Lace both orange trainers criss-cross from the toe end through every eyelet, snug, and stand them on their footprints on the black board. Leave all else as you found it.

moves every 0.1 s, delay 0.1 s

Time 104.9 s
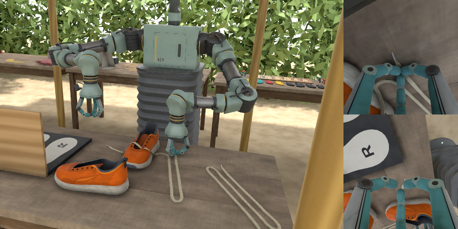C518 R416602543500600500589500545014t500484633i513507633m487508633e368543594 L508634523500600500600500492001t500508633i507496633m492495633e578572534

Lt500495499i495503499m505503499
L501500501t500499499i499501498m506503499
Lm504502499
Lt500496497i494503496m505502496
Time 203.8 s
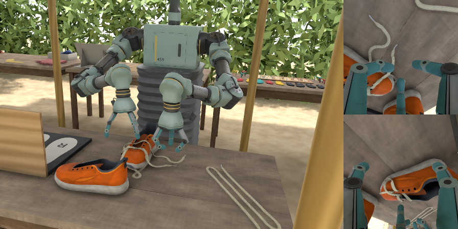C518 R457612523510599488598492517142t500418646i571541647m429541647e400574574 L501612490500600501580500440037t500533635i520489633m480488633e559567527

R501515501 L498502503499508500500t500493498i495503499m505503499
R501513502500500500500 L498502503499508500500t500495499m503502499
R503506507 L498503504500508500500t500495500
R505500513 L498503504500508500500t500493500
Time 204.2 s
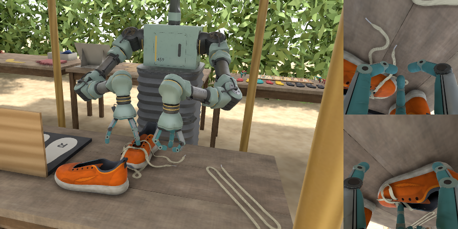C518 R457618523510599488598492517142t500418646i571541647m429541647e402579577 L501613491500600500574500433021t500524633i514492632m486492632e559568528

R507494518 L499503503500508500500
R507493520 L499503503500508500500t500495500
R507493520 L499503503500507500500t500499500i499501500m501501500
R505493518 L499503504500508500500t500498498i495503498m504502498
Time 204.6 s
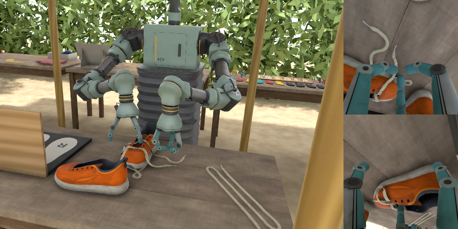C518 R459617528510599488598492517142t500418646i571541647m429541647e401579578 L500615491500600500568500427016t500517633i513492632m487493632e558570529

R501495509 L499503503500508500500t500499500i499500500m501500500
R497500500 L499503503500508500500t500497499i497501499m503501499
R497510496e506511506 L498503503500508500500t500499501i502499501m498499501
R498519497 L499503503500508500500
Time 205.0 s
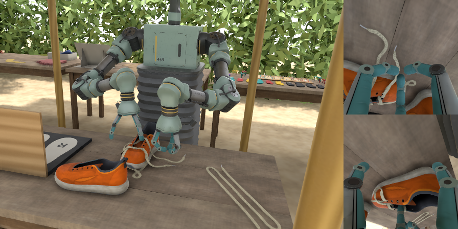C518 R459617531510599488598492517142t500418646i571541647m429541647e400578578 L500616492500600500561500421010t500515632i510494631m489494631e558571530

R500519500 L499503503500508500500
R500514500 L499503503499507500500
R500507500 L498503503499507500500
L498503503500508500500
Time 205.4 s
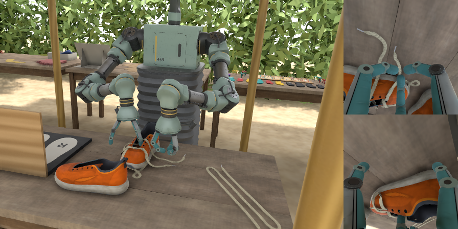C518 R459622530510599488598492517142t500418646i571541647m429542647e402583581 L499618493500600500553500415013t500515633i512493632m487493632e557572530

R500502501 L499503503500508500500
Rm500498500 L499503503500508500500
R500501501 L499503503500508500500
R500501501 L499503503500508500500
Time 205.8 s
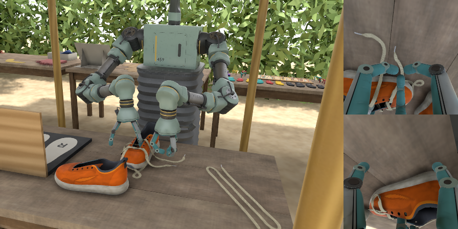C518 R459623530511599487598492517142t500418646i571541647m429542646e402584582 L499619494500600500545500411013t500515633i512493632m487493632e556574531

R500502501 L499503503500508500500e494507504
Rm500497501 L499503503500508500500
R500502500 L499503503500508500500
L499502503500507500500
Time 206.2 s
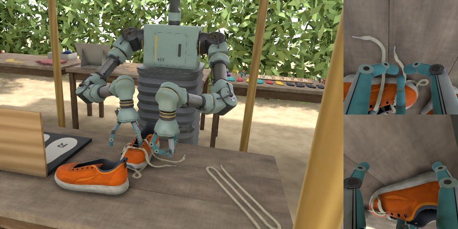C518 R459624530511599487598492517142t500418646i571541647m428542646e402584582 L498621494500600500536500407013t500515633i512493632m487493632e555575532

R500501500 L499501502
hold
Rm500497501 L500499501500501500500
hold
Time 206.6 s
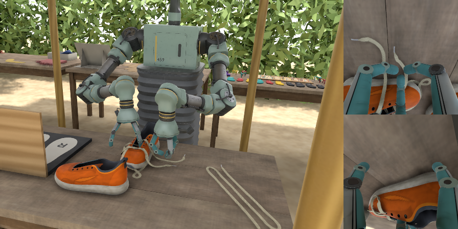C518 R459624530511599487598492517142t500418646i571541647m429542646e402585583 L498622495500600500532500405013t500515633i512493632m487493632e555576533

Rm501496501
L500502502
L500517506500502500500
L500533511500504501500
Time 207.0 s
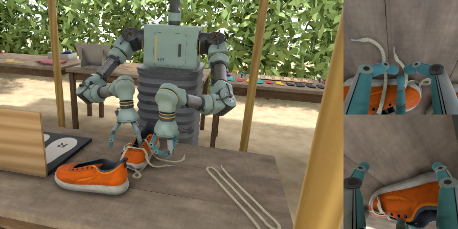C518 R459624530511599487598492517142t500418646i571541647m429541646e402585583 L498622495500600500531500405013t500515633i512493632m487493632e555576533

L500534511
L500523507
L500512502
L501507501
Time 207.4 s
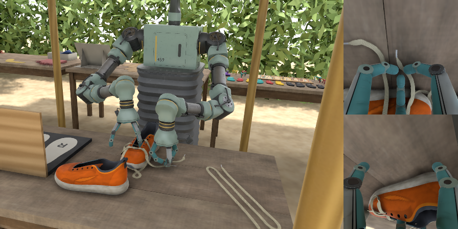C518 R459624530511599487598492517142t500418646i571541647m429541646e402585583 L497632498500600501528501404013t500515633i512493632m487493632e555582538

L501504501
hold
hold
hold
hold
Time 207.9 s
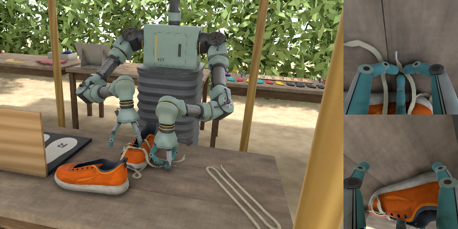C518 R459624530511599487598492517142t500418646i571541647m429541646e402585583 L498634498500600501528501404013t500515633i512493632m487493632e554583538

Rm501496501
L501499500
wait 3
Lt500496500i497502500m503502500
Lt500495500i496502500m504502500
Rm501496502 Lt500495500i496502500
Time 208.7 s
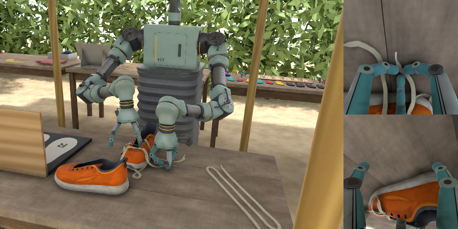C518 R459624530511599487598492517142t500418646i571541647m429541646e402585583 L498634497500600501528501404010t500513633i511494632m488493632e554583538

Lt500495500i496502500m504502500
Lt500495500i496502500m504502500
L501499501t500495500i496502500m504502500
Lt500495500i496503500m504503500
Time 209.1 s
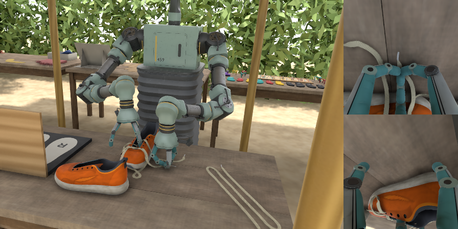C518 R459624530511599487598492517142t500418646i571541647m428540647e402585583 L498634497500600500528501404000t500508633i507496633m493495633e554583538

L501500501t500494499i495503499m505503499
Lt500499499i499501499
Rm502497501 Lt500496497i496503497m504503497
L501500501t500494496i493504495m506504495
Lt500493495i492505494m508505494
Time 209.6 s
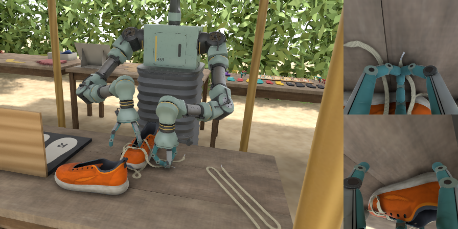C518 R459624530511599487598492517142t500418646i571541647m429540647e402585582 L498634497499600500528501404000t500506634i506496634m493496634e555583538

hold
R500500501m502498500 Lt500493495
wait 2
Rm502498501 L507490499500493499500
L513479496500486499500
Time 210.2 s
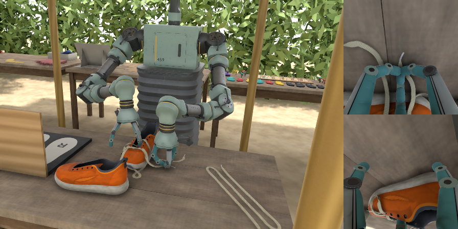C518 R459624530511599487598492517142t500418646i571541647m429541646e402585582 L498634497499600500528501404000t500506634i506496634m493496634e555583538

L512464491500479500500
L506453489500478500500
Rm503498502 L496443487500477500500
L490435485500478500500
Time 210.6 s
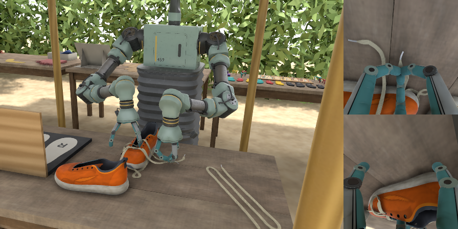C518 R459624530511599487598492517142t500418646i571541647m429541646e402585583 L501625495500600500546500411000t500506634i506496634m493496634e558578534

L492433483500478500500
L502435482500478500500e498450475
L519440480500477500500
L534445478500477500500
